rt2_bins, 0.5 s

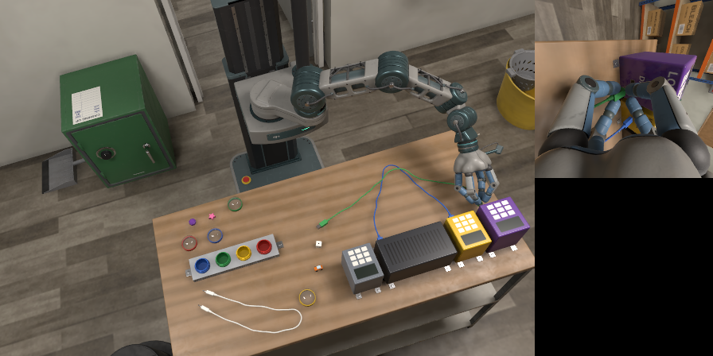R 614 534 839, 75 1 -66, 47 -71 52, 20, tips 0 -21 157, 17 0 155, 0 18 155, -22 0 157. Base. Camera 1169 -155 2186, -53 4 -84, 26 96 -12

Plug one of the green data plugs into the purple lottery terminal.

0 142 132 127 125 129 125 226 128 128 128 128 128 128 128 128 128 128 129 128 128 128 128
